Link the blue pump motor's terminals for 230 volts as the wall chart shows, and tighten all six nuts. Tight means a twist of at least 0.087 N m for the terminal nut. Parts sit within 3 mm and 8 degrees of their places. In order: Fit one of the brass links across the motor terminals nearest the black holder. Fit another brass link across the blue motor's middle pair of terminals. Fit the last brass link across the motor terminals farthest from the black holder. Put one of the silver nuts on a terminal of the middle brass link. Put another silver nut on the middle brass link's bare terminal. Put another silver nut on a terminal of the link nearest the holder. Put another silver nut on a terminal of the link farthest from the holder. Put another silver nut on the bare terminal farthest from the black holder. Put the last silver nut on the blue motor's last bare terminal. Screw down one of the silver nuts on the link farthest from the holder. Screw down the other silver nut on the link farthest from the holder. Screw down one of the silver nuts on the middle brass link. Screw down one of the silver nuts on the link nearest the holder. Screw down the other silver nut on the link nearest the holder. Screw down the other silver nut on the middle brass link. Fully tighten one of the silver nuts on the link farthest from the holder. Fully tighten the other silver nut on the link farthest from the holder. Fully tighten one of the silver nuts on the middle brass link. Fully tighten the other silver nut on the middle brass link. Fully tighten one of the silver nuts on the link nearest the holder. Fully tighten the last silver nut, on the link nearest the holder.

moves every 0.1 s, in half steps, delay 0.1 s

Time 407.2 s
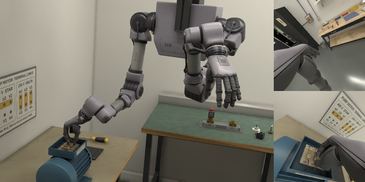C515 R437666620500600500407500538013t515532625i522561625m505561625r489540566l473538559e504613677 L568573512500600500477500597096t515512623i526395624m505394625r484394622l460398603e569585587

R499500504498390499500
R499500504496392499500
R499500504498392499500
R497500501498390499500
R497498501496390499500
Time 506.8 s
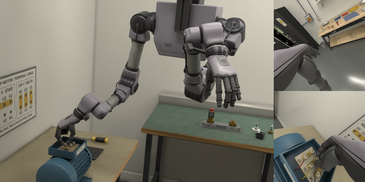C515 R429669622500600500401500486011t514534624i522559625m505559625r489540566l473538559e498612694 L567573512500600500477500597096t515512623i526395624m505394625r484394622l460398603e569585587

Rt500503501i500499500m500495500
Rt500498500m500495500
R500502500500502500500t500504499i500496499m500499499
Rt501514495i499491497m500496497r500500498l500500498
R503500499500502500500t502520493i499489496m500494496r500500497
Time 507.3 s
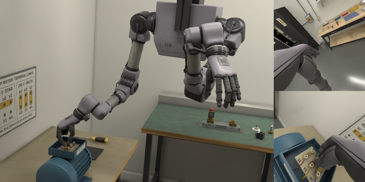C515 R429669622500600500401500487005t515535625i521557626m505553626r489540566l473538559e498612694 L567573512500600500477500597096t515512623i526395624m505394625r484394622l460398603e569585587

R500500500500504500500l500500497
R498500499500504500500i499490496m500493496r500500497
R497500501500508500500t503516494r500500497l500500498
R497500501500512500500l500500498
R497502501500514500500t504518493r500500497l500500498
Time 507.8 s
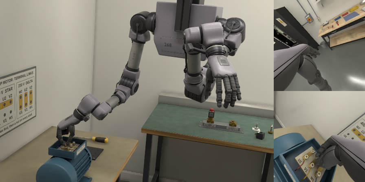C515 R429669622500600500400500491001t514538624i521555625m505553624r489540562l473538556e498612693 L568573512500600500477500597096t515512623i526395624m505394625r484394622l460398603e569585587

R497502503500516500500t504517494i499491497m500494497l500501498
R499502504500518500500t504520492i499490496m500493496r500501497l500501498
R499502504500520500500t505522491i499489495m500492496l500501498
R499502504502520501500t505524489i499487494m500491495r500501498l500501498
R499502504502518501500r500501498
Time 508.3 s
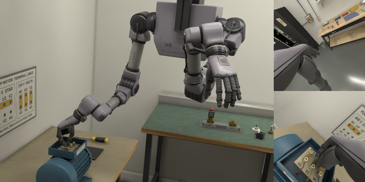C515 R429669622500600499400500506001t513537624i521554625m505553624r488541558l473539553e499612689 L568573512500600500477500597096t515512623i526395624m505394625r484394622l460398603e569585587

R499502504500518500500t506524490i499487495r500501499l500501499
R499502504500520500500r500502499
R499502504502520501500
R499502502502518501500t507524490i499486494m500495498
R497502503500518500500t507524489i499484493m500502502
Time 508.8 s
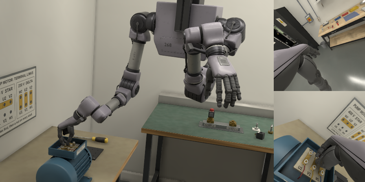C515 R429669623500600500403500524000t513538624i521556626m505546620r488543556l472540551e499613685 L568573512500600500477500597096t515512623i526395624m505394625r484394622l460398603e569585588

R497502503500520500500
R497502503501518498500
R497502503501518498500
R497504503502514501500
R497504503502508501500
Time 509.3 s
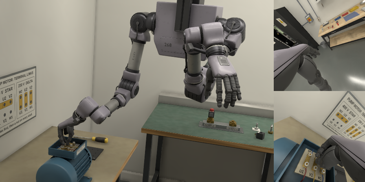C515 R429669623501600499408501540000t513539623i521556626m505547621r488543556l472540551e498613680 L568573512500600500477500597096t515512623i526395624m505394625r484394622l460398603e569585588

R497504503500504500500
Rt505518493i499487495
R497502501500502500500t502506498i500496498
R497502497t499500500i500501500m500501500
Rt500499500
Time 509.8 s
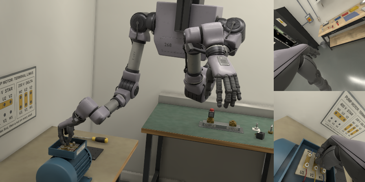C515 R429669622500600500410500544000t514538623i521556626m505547622r488543556l472540551e498613679 L568573512500600500477500597096t515512623i526395624m505394625r484394622l460398603e569585587

R497500497i500501500m500502500
R499496497t501500500i500501500m500503501
R499494497t501498499i500503499m500505501
R498490499t500497499i500504500m500506501
R497486501m500506501
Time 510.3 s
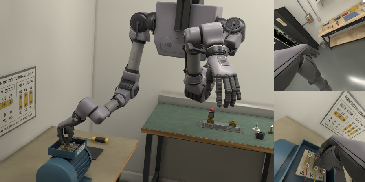C515 R429669622500600500410500544003t514536624i521558625m505549621r488543556l472540551e498613678 L568573512500600500477500597096t515512623i526395624m505394625r484394622l460398603e569585587

R493488512t500499500m500505501r500499502l500499501
R490492526t501500501m500505502r500499505l500499504
R488494534t501500501m500504502r500499505
R488496532m500504502r500499505l500499505
R493498519r500499505l500499504
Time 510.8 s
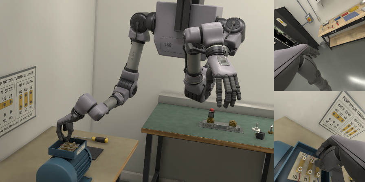C515 R427666627500600500410500544011t514533624i522561626m505558624r488542560l473539554e496612683 L567573512500600500477500597096t515512623i526395624m505394625r484394622l460398603e569585587

Rm500502501r500499504l500499504
Rr500499503
Rr500499502
hold
R505500493500494500500
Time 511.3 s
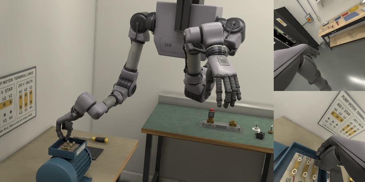C515 R426665629500600500410500544013t514533624i522561626m505561625r489540566l473538559e495612686 L567573512500600500477500597096t515512623i526395624m505394625r484394622l460398603e569585587

R507502486500486500500
R510502478500476500500
R510500474500468500500
R509500476500462500500
R509502482500460500500
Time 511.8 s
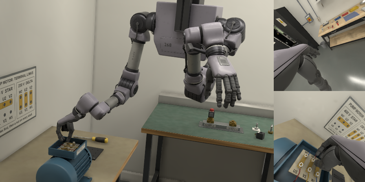C515 R428666624500600500403500525013t514533624i522561626m505561625r489540566l473538559e498613686 L568573512500600500477500597096t515512623i526395624m505394625r484394622l460398603e569585587

R507502492500452500500
R503500499500440500500
R501500504498426499500
R499500504498416499500
R499498504498410499500
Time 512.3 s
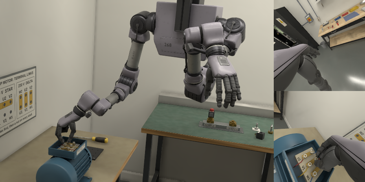C515 R429666623500600501405501469013t514533624i522561626m505561625r489540566l473538559e497611697 L568573512500600500477500597096t515512623i526395624m505394625r484394622l460398603e569585587

R498498499498412499500
R498500499498422499500
R500502500498432499500
R499504502498444499500
R498508499498456499500
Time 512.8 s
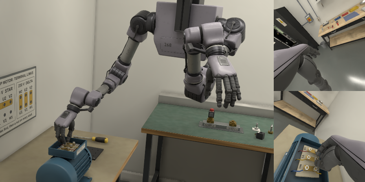C515 R429666623499600500450500414013t514533624i522561626m505561625r489540566l473538559e483603712 L567573512500600500477500597096t515512623i526395624m505394625r484394622l460398603e569585587

R498512499499470497500
R500512500501482498500i500497499m500499500
R500510500500490500500t501504500i499494499m500495500
R502506501i499494500
Rm500495500
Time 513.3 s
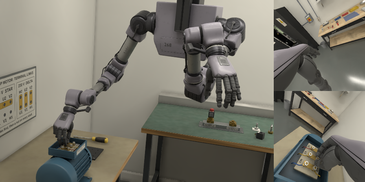C515 R429669623500600500469500405008t515535624i521558625m505558625r489540566l473538559e477600713 L568573512500600500477500597096t515512623i526395624m505394625r484394622l460398603e569585587

R500502500t500503500i500501500m500495500
Rt500499500i500499499m500499500
Rt501508497i499494498m500497498r500500499l500500499
R500500500500502500500t502516494i499489497m500494496r500500497l500500497
Rt502517494
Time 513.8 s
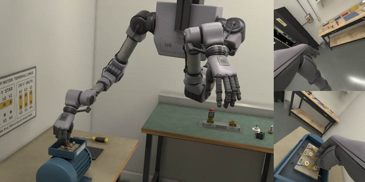C515 R429669623500600500469500405003t515537624i521556625m505554625r489540566l473538559e477600713 L567573512500600500477500597096t515512623i526395624m505394625r484394622l460398603e569585587

R500500500500502500500m500494497r500500497
R500500500500504500500m500494497r500500497l500500498
R498500499500508500500i499491496l500500498
R498502499500512500500r500500497l500500498
R496502499500514500500r500501497l500501498
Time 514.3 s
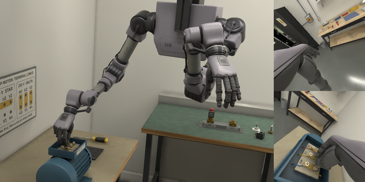C515 R429669623500600500464500407001t515538623i521554625m505553624r489540561l473538555e478601713 L568573512500600500477500597096t515512623i526395624m505394625r484394622l460398603e569585587

R496502499500516500500t503518493i499490496m500492496l500501498
R496502499500518500500t503521492i499489496r500501497l500501498
R496500501500520500500t504523490i499488495m500491495r500501498l500501498
R496500501500520500500
R494502500501520503500t505524490r500501499l500501499
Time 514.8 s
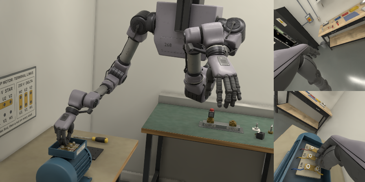C515 R429669622501600499449500414000t513538624i521553625m505553624r488542557l472539552e481603712 L568573512500600500477500597096t515512623i526395624m505394625r484394622l460398603e569585587

R493502502501518503500m500490495r500501499
R495500502500518500500
R495500502500520500500
R495502502502520501500
R495502502502518501500
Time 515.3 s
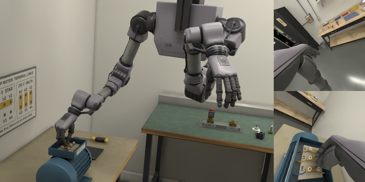C515 R429669622500600499435500424000t512538624i521553625m505554625r488543556l472540551e486605710 L568573512500600500477500597096t515512623i526395624m505394625r484394622l460398603e569585587

R495502502502518501500t508524489i499490496
R494504504500520500500
R495506502500520500500
R499510504502520501500t504516493i499492497m500494497
R499510504502518501500t504518493
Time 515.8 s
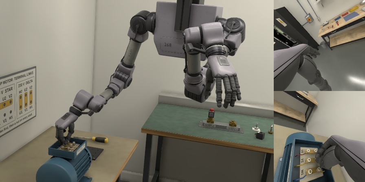C515 R428668622500600499423500436000t514542622i521550624m505549623r488543556l472540551e489607707 L567573512500600500477500597096t515512623i526395624m505394625r484394622l460398603e569585588

R499510504502514501500
R499510504500510500500t504519492i499491496m500494496
hold
R499510504503502499500i499492496
R501510503t504512495i500496498m500498499r500499502l500499501
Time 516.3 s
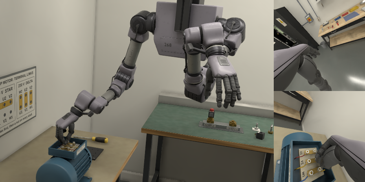C515 R428668622500600499418499443000t513542622i521550624m505549623r488543556l472540551e491608706 L568573512500600500477500597096t515512623i526395624m505394625r484394622l460398603e569585588

R504508501t502500499i500505500m500506501r500499505l500499504
Rt502491502i501510502m500511503r500498509l501497506
R504506501t502489503i501511502m500510502r500498508l501498506
R504504499t502487503i501509501r500499505l500499505
R504502501t501487503i500503500r500500502
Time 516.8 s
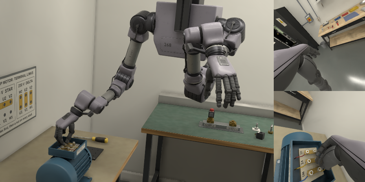C515 R428668622500600500417500444006t515539623i522560626m505560625r489540565l473537558e492608705 L567573512500600500477500597096t515512623i526395624m505394625r484394622l460398603e569585587

R502494501r500500501
R496484499t499500500i500499500
R487486502t499503499
R473490505t500504499
R464494506
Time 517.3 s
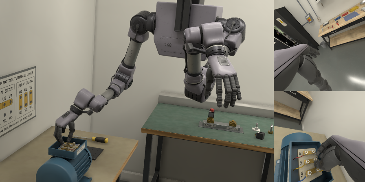C515 R427666623500600500417500444015t515531624i522561625m505561625r489540566l473538560e490608706 L568573512500600500477500597096t515512623i526395624m505394625r484394622l460398603e569585587

R466496505
R480498503
hold
hold
hold
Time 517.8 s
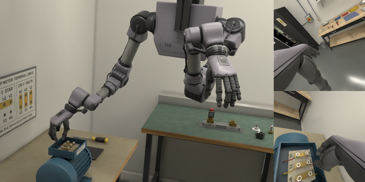C515 R421665624500600500417500444014t515532624i522561625m505561625r489540566l473538560e484606707 L568573512500600500477500597096t515512623i526395624m505394625r484394622l460398603e569585587

hold
R506502500500494500500
R515502499500488500500
R525500496500476500500
R530500494498466499500
R527502497500462500500
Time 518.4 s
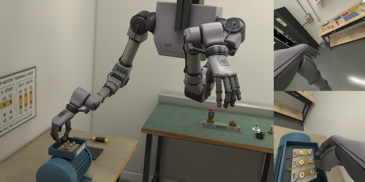C515 R425666623500600500423500436014t515532624i522561625m505561625r489540566l473538560e485605708 L568573512500600500477500597096t515512623i526395624m505394625r484394622l460398603e569585587

R519502501500460500500
R510500502500446500500
R501500503500430500500
R497500503499416497500
R495500502501406498500
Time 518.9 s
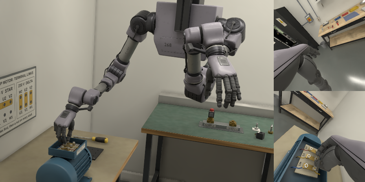C515 R429666623499600501462500408014t515532624i522561625m505561625r489540566l473538560e478600714 L568573512500600500477500597096t515512623i526395624m505394625r484394622l460398603e569585587

R494498500501400498500
R496496499499394497500
R497496497499396497500
R499498497501394498500
R499498496501394498500
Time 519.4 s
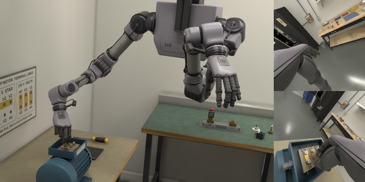C515 R428666624499600500551501414014t515532624i522561625m505561625r489540566l473538560e459593704 L567573512500600500477500597096t515512623i526395624m505394625r484394622l460398603e569585588

R499498497501394498500
R501498498503406499500
R503500499503418499500
R503504499503438499500
R502508501504452499500
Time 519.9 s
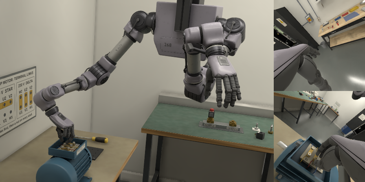C515 R428666623500600498599500486014t515532624i522561625m505561625r489540566l473538560e459597676 L568573512500600500477500597096t515512623i526395624m505394625r484394622l460398603e569585588

R500512500504468501500
R500512500502480501500i500499500m500499500
R500510500502488501500t500504500i500495500m500495500
R502506501
R500502500i500495500m500495500
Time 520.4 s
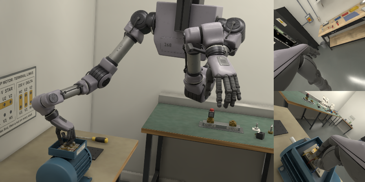C515 R428669623500600500599500515012t515533624i522560625m505560625r489540566l473538560e462597665 L567573512500600500477500597096t515512623i526395624m505394625r484394622l460398603e569585588

Rt500504500i499495500m500495500
R500500500500502500500i500498500m500499500
Rt499500500m500499499
R500502500500502500500t501508497i500494497m500496497r500500499l500500499
Rt502517493i499490496m500491495r500500497l500500497
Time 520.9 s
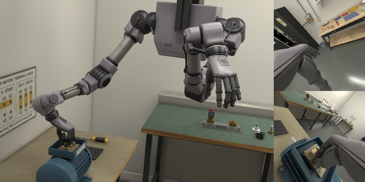C515 R428669623500600500599500515004t515536625i521556626m505556626r489540566l473538560e462597665 L567573512500600500477500597096t515512623i526395624m505394625r484394622l460398603e569585587

R498500499500502500500t503525489i499487494m500488494
R500500500500504500500t503523490i499488495r500500497
R500500500500508500500r500500497l500500498
R501500498500510500500l500500498
R503500499500512500500t503519492i499489496r500500497l500500498
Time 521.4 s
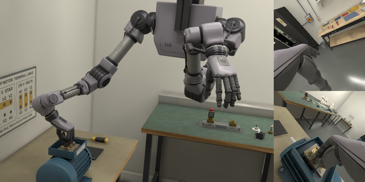C515 R428669623500600500599500511000t515539623i521554625m505554625r489540562l473538557e461597666 L567573512500600500477500597096t515512623i526395624m505394625r484394622l460398603e569585587

R503502499500516500500t503516494i499491497m500491496r500501497l500500498
R503502497500518500500t503518493i499490496m500490495l500501498
R503502497500516500500t504520492i499489496r500501497l500501498
R501502496498516499500t504523490i499488495m500489494r500501498l500501498
R502502494498518499500t505523490i499489495r500501498l500501498
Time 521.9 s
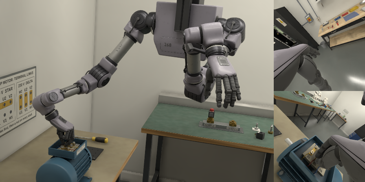C515 R428669623500600500600500498001t514538624i521554625m505554625r488541558l473538553e461597670 L567573512500600500477500597096t515512623i526395624m505394625r484394622l460398603e569585587

R502502494500518500500r500501499
R502502494500518500500r500501499l500501499
R502502494500516500500
R500502494498516499500
R500502494498518499500
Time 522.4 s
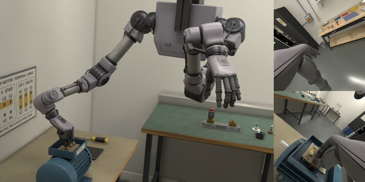C515 R428669623500600501598500482000t514538624i521553625m505554625r488543556l472540551e460597674 L567573512500600500477500597096t515512623i526395624m505394625r484394622l460398603e569585587

R500502494497518501500
R500502494499518502500
R500502494500518500500
R500502494498518499500
R500502494497516501500
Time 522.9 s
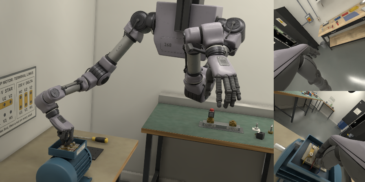C515 R428669623500600501594500466000t514538623i521553625m505555625r488543556l472540551e459597680 L567573512500600500477500597096t515512623i526395624m505394625r484394622l460398603e569585587

R501502492499512502500
R499502491500510500500t506523490i499491496m500487493
hold
Rt501517493i500494498m500490495
R498500495t499506498i500498499m500496498
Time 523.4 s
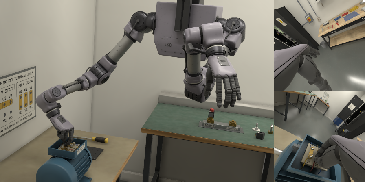C515 R429670623501600501590500457000t519540623i521551624m505555624r488543556l472540551e459597683 L568573512500600500477500597096t515512623i526395624m505394625r484394622l460398603e569585587

R497498497t499499500i500501500m500501500
R496498499t499499500
R497498497t499499500m500501500
R497496497t499499500i500500499
R497492497t499497500i500502500m500502500
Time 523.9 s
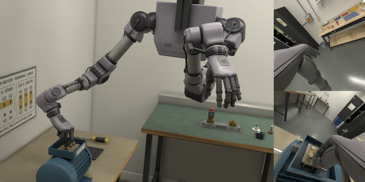C515 R429669623500600500590500457002t519538623i521553624m505557625r488543556l472540551e459597684 L568573512500600500477500597096t515512623i526395624m505394625r484394622l460398603e569585587

R497488497t500497500i500502500m500503500
R499486497i500502500
R504488489t500499500i500502500r500500501l500500501
R509490476t498499500i500504500r500499505l500499504
R512492466t498498501i500504501m500501500
